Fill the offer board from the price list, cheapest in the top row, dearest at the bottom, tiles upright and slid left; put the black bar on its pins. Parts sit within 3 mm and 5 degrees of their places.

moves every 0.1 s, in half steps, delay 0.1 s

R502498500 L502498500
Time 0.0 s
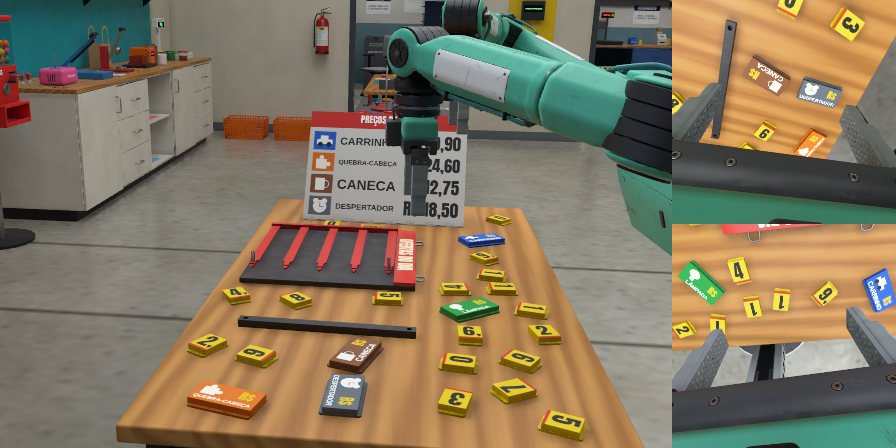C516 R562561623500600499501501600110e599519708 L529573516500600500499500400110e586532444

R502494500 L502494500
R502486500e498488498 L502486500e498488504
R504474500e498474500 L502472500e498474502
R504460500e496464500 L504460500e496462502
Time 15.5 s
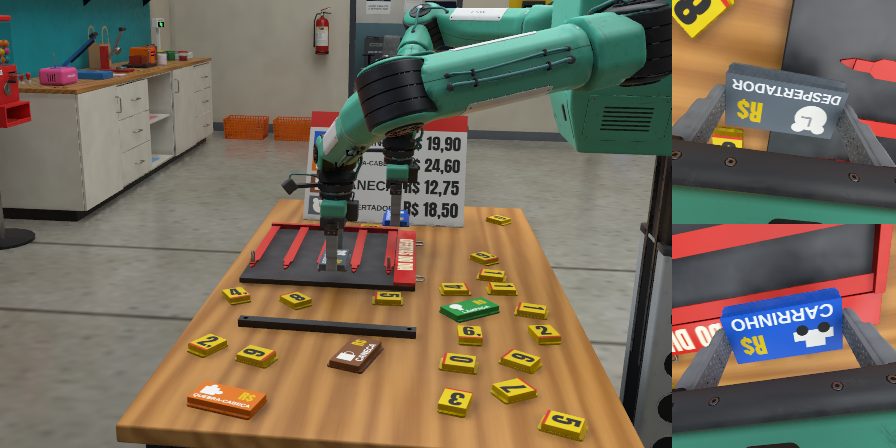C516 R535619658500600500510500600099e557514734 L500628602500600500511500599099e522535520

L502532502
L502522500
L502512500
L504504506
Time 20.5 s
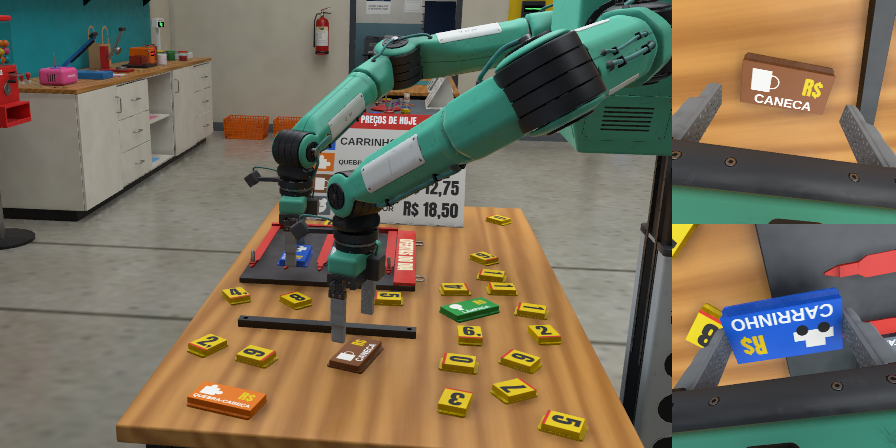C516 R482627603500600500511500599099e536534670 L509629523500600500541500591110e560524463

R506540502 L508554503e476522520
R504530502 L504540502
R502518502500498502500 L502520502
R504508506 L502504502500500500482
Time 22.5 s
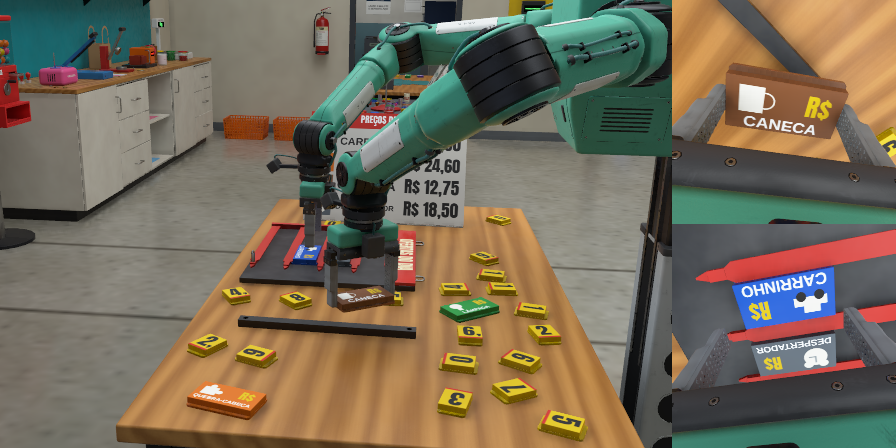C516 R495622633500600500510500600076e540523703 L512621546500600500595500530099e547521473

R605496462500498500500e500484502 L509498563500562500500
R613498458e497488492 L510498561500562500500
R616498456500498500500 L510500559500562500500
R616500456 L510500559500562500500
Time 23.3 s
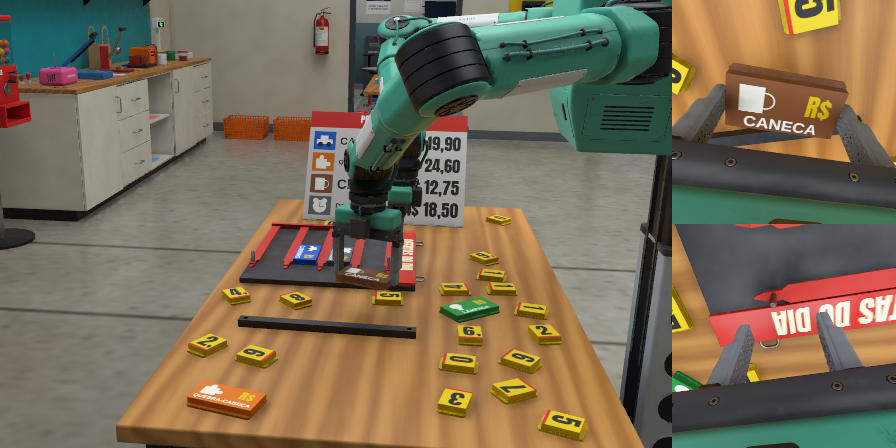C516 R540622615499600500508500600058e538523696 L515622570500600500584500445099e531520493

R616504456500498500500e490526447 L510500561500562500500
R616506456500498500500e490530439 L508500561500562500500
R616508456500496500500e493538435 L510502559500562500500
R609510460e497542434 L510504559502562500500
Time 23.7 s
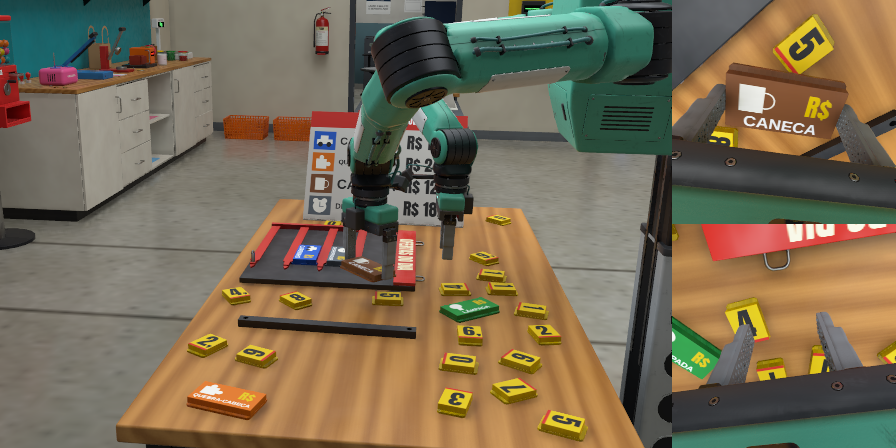C516 R564623606500600500506500600058e536530683 L517623583500600500551500414099e525520506

R597508465e501540438 L508502561502562500500
R576506474e502532452 L508504557500558502500
R553504482 L508502551500552502500
R531502490 L507502541500540500500
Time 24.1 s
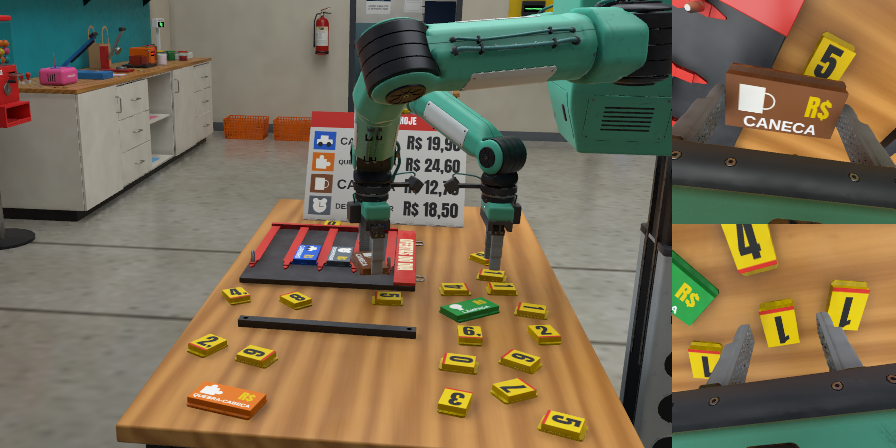C516 R582625599500600500505500600058e536537671 L518624595500600500508500400099e521520517

R514500497 L506500529500528500500
L505500516500516500500
L501498508500506500500
hold
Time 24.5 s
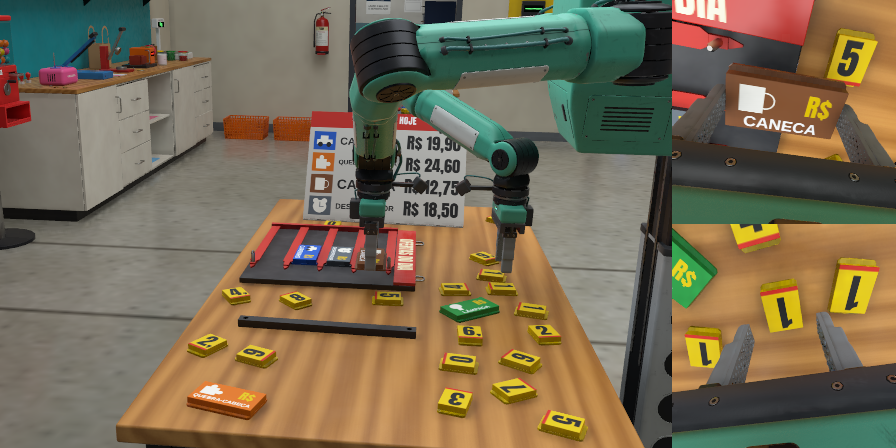C516 R585625598500600500505500600058e536538670 L519624601500600500489500401099e520521521

hold
R502528500 L502518500
R502554500500498500500 L500538498
R502560500 L500544498
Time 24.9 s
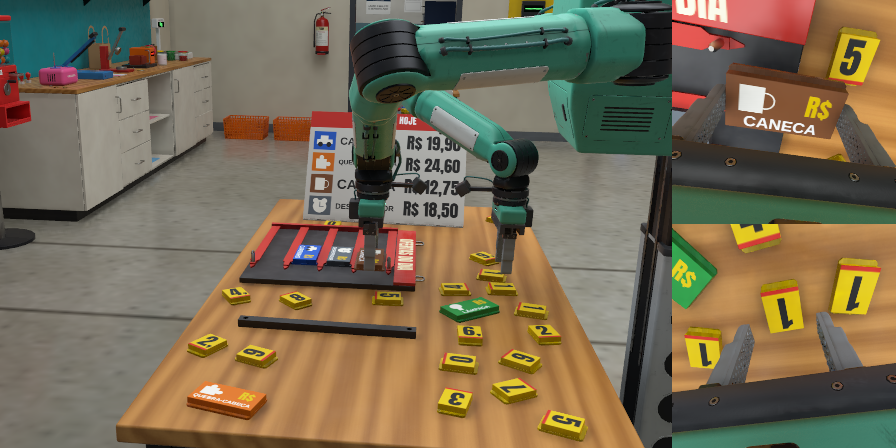C516 R585629598500600500505500600058e537542669 L519627601500600500490500401099e520524522

R500548500 L500536500
R502528500 L502524500
R504512500498500500474 L504514502
R502502500 L503504508
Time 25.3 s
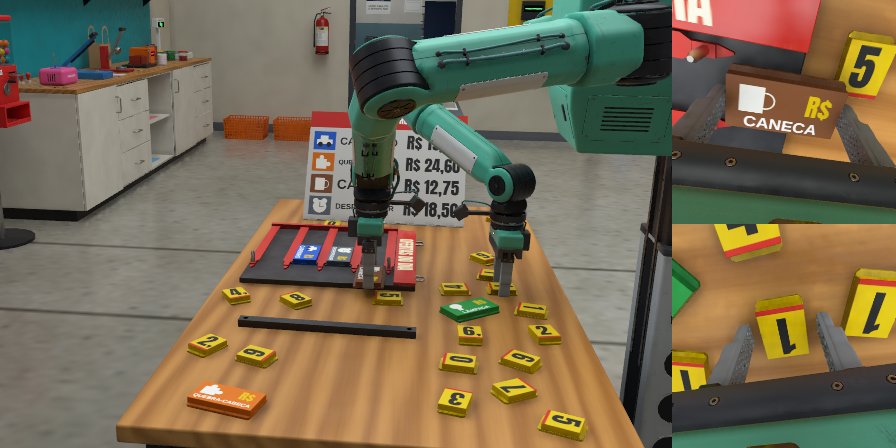C516 R585638597500600500504500600055e539546669 L518635600500600500490500401099e520528523

L505500518500500500510
L505498542500500500506
R502496502 L507498565e492510560
R502478502 L509498575e491506572
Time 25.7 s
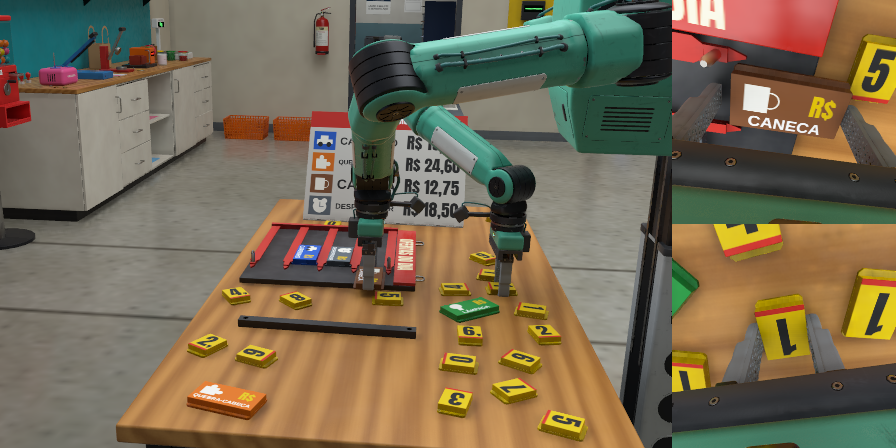C516 R585638597500600500504500600039e539546669 L519635606500600500489500401105e519529531

R502456502500500502490 L510498577e495512570
R500442500 L511498575
R498440500 L511498573
R494450502 L511498573
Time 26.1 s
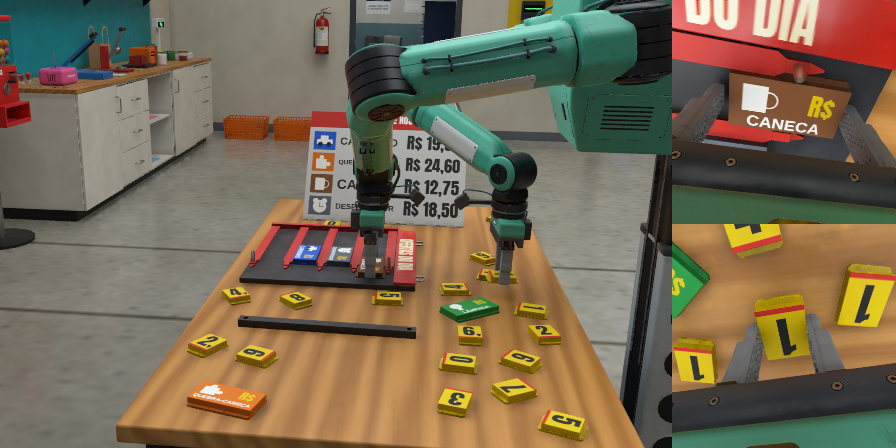C516 R584629598499600499504501600039e537539670 L520635623500600500490500401105e518532545

R490462503 L509494569
R486478505 L505478540
R482490503500502500500 L501456508
R482496501 L493442483500498502500
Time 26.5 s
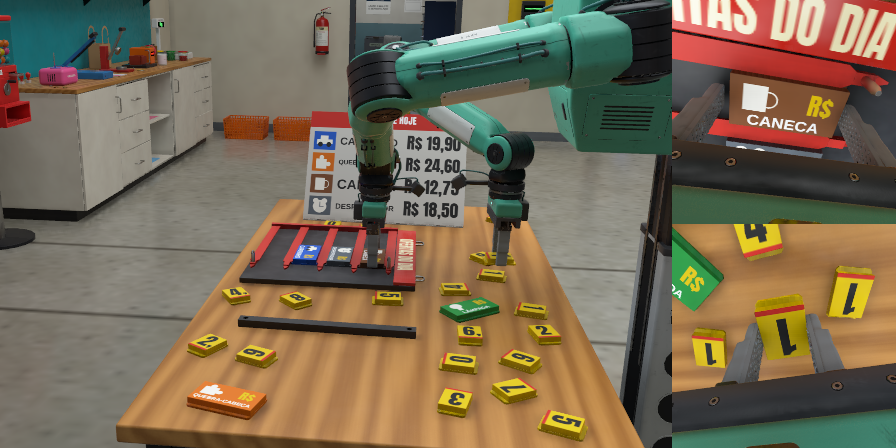C516 R582622599499600499504501600039e536534672 L522632634500600500490500401105e518531552

R482498501 L482442467500492500460
R480498503 L466460447500484500460
R478498504 L451480428500478500460
R474498504 L438494411500474500478
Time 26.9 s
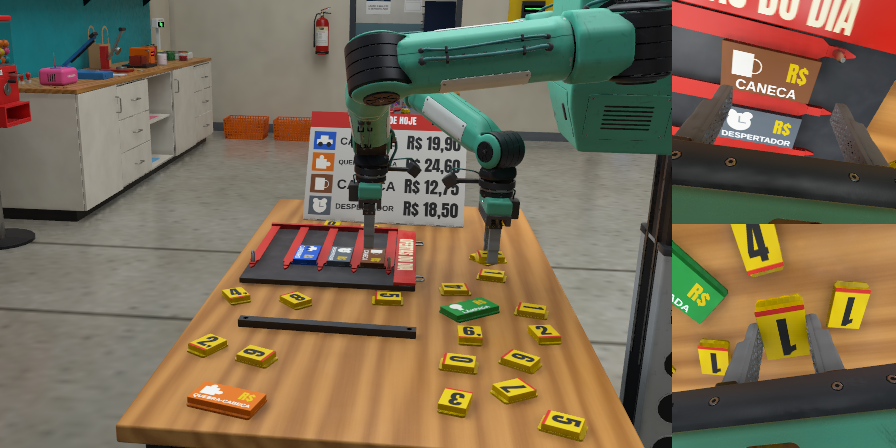C516 R577622599500600500505500600039e536533675 L516622625500600500498500400070e517524540

R470498504500502500500 L431496399500472500500e508490412
R462498505 L428496392500470500500e512490415
R453498507 L428496394500470500500e514488423
R447498508500502500500 L428498394500470500500
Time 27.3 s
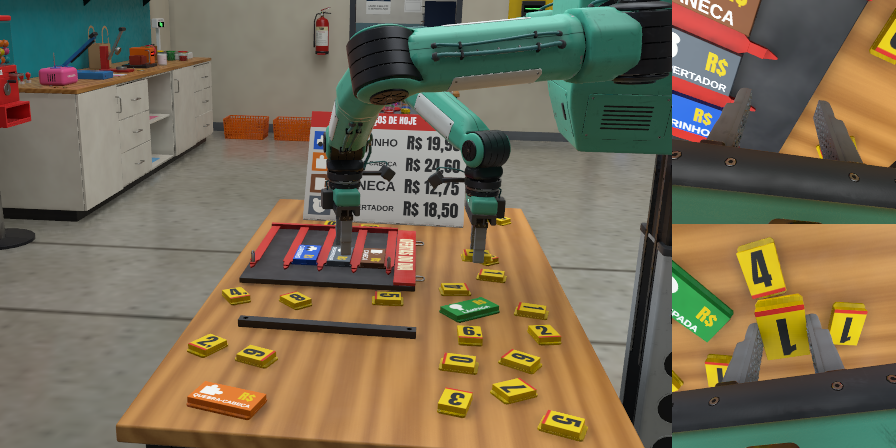C516 R568622600500600500506500600039e535530679 L498622601500600500522500402058e520521522

R441496512 L428500394500468500500
R433496511500502500500 L428498394498468500500
R429500511 L430500395498470500500
R427500513500502500500 L427500396500470502500
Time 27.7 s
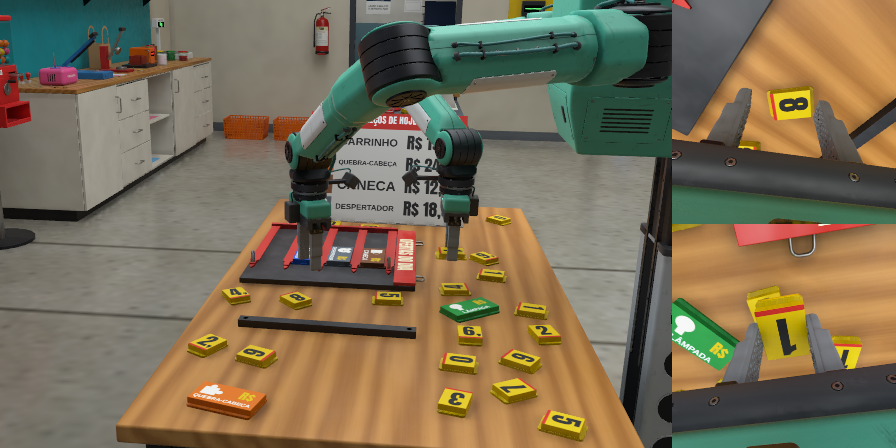C516 R555622602500600500507500600039e536527685 L484622581500600500541500409058e524522508

R427500513 L427502396500468502500
R427502513500502502500e501490512 L427504396500470500500e514510475
R429504513500502502500 L429504397500470500500e507510486
R429504513 L429504397500470502500
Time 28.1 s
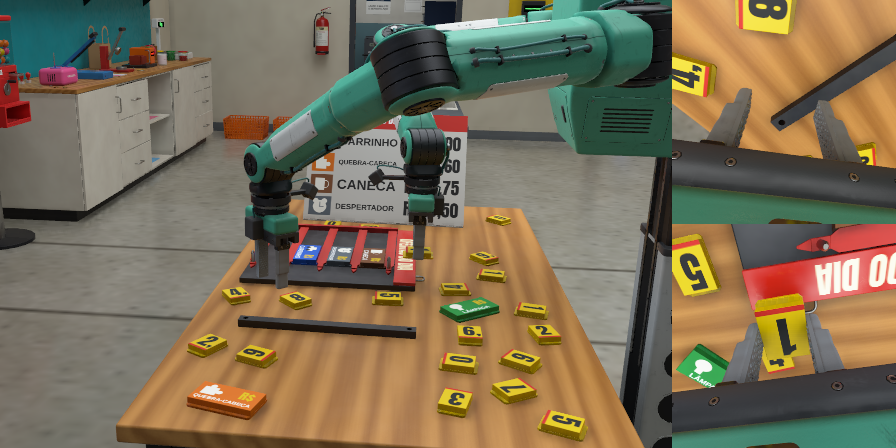C516 R539622604500600500508500600039e536525688 L468623558501600500561500421058e528523500

R429504513500502500500 L429504399498470502500
R437504511 L437506407498472500500
R447504510500502502500 L445504424500476502500
R461504507500502502500 L464502445500484502500
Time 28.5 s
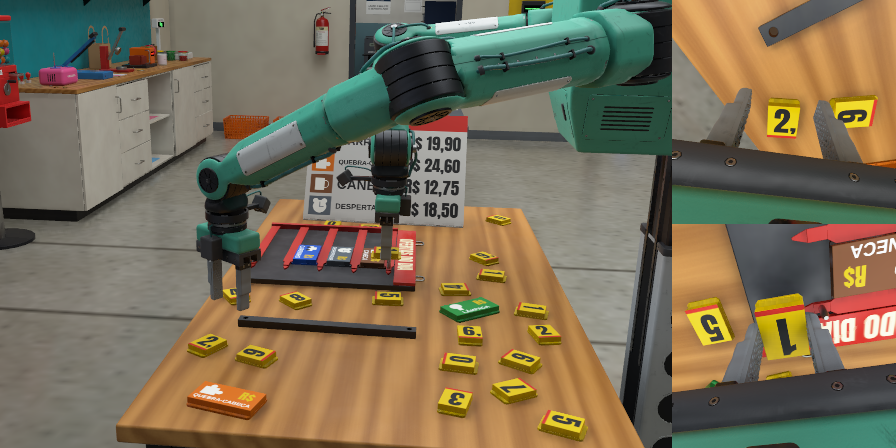C516 R524624606500600500510500600039e536526688 L453625537501600500576500436058e528528500

R475502506 L477498464500490502500
L491498483
R500498502 L500498496498498500500
hold
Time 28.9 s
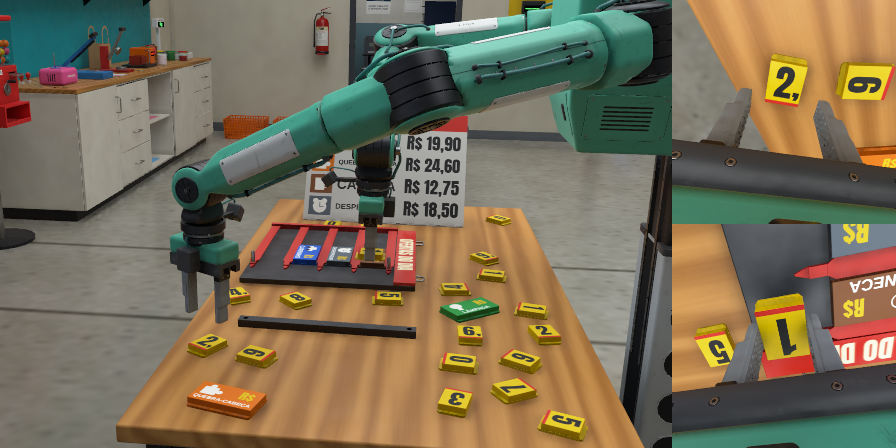C516 R519624607500600500510500599039e536526688 L449625530500600500581500441058e528529501

hold
R502520502 L502526502
R502540502 L502554500500502500500
R504546502 L504562500
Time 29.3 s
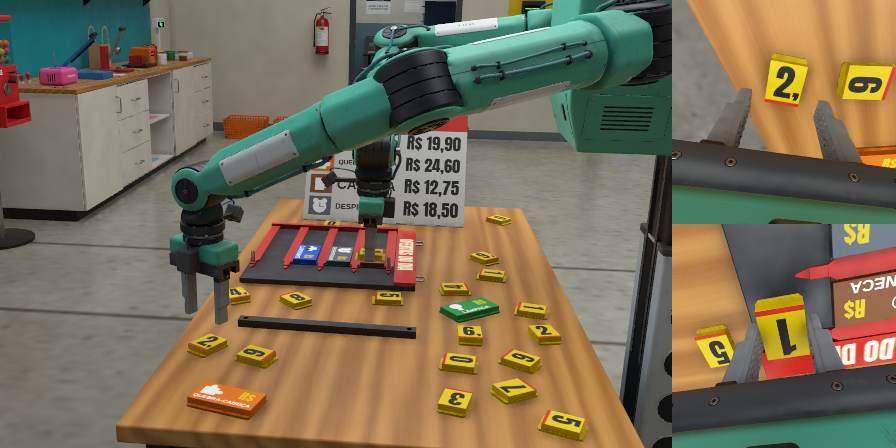C516 R519627607500600500511500599039e537529687 L449629530500600500581500441058e528533504

R502538502 L504548500
R502524502 L504528502
R504512502 L504510502500500502474
R505504510
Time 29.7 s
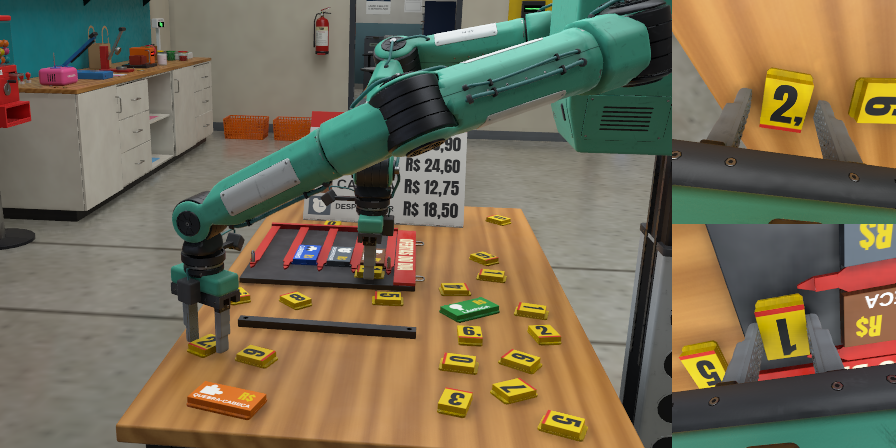C516 R519635607500600500510500599039e537533686 L448639529501600500580500440058e528538506

R505500520500500500510
R505500546500500500506
R507500569 L502492502
R510498579 L502474502
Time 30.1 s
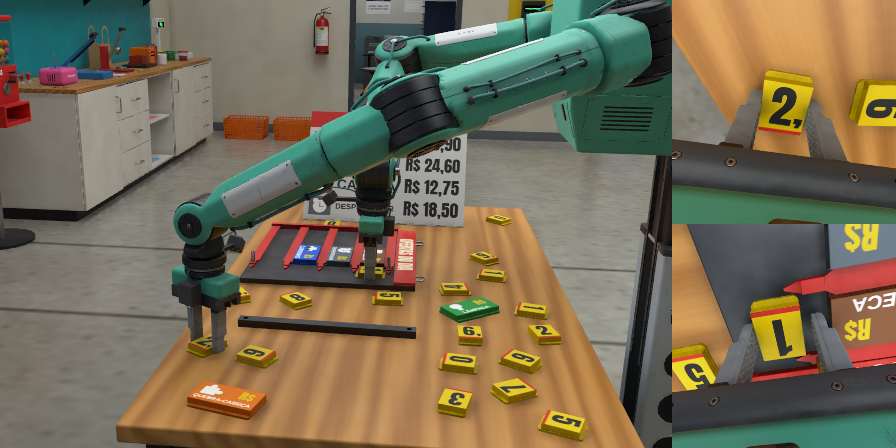C516 R520635614500600500510500599045e539532694 L449639529500600500580500440040e528538506

R513496575 L506454504500502500490
R509478545 L515440511500506500500
R505456512 L526438524500510500500
R512442495e496462504 L541446543500516500500e504458478
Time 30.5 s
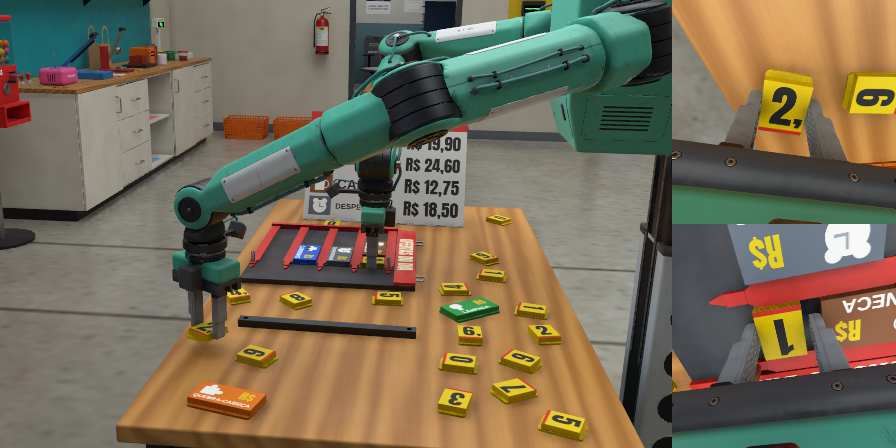C516 R521631626499600500510500599045e541528703 L451628532499600500578500437039e529530500

R525442494500502500513 L558460560500522500500e501460484
R542458495500504500500 L571474577500528500500
R558478496500504500500 L580484590500532498500
R573492493500506500500 L583492592500534498500
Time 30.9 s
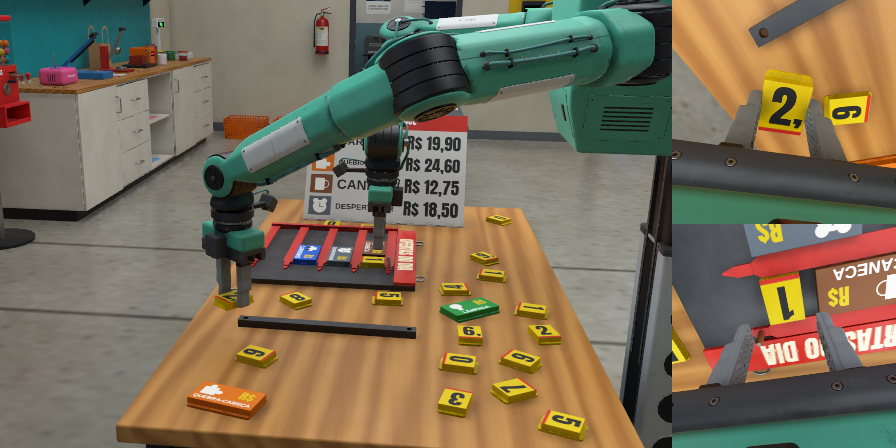C516 R528622624499600500512500599058e541522705 L462622545499600500566501425039e530522496

R579496492500508500500 L583496592500534498500
R585498490500508498500 L583500592500534500500
R585500490500506498500 L583500592500534500500e484494531
R585502490500506500500 L584500590500534500500
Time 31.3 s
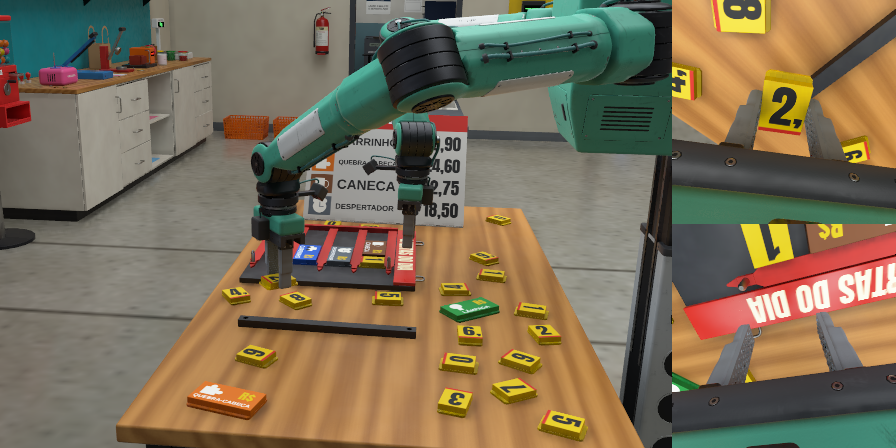C516 R544622622500600500517500598058e541524704 L480622565499600500545500411039e528521500

R585502492500508500500 L584500590500534500500
R585504492500508500500 L583504592500534498500
R585506490498508500500e495524480 L583502592500534498500
R583508490498506500500e496530476 L584504590500534500500e477506566
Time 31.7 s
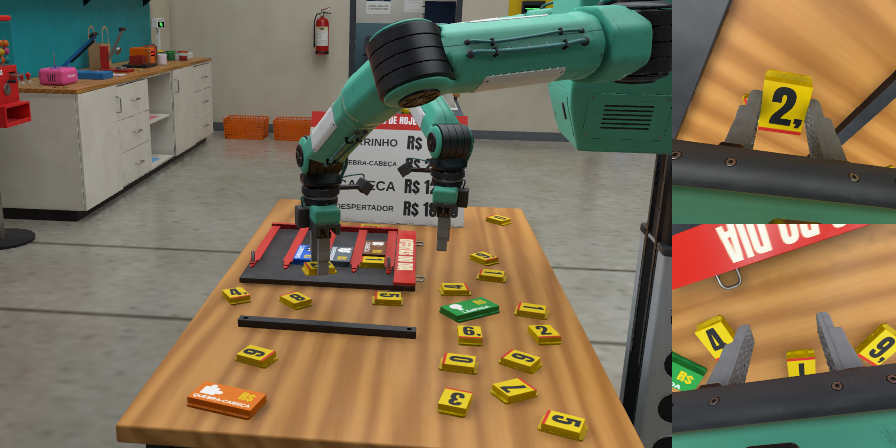C516 R562622620500600500523500597058e540529701 L498622584500600500521500402039e524521509

R583508490500506500500 L582504588500534500500
R575508491500506500500 L572504580500530500500
R563508493500506500500 L563506567500526500500
R546506495 L546504550500520500500
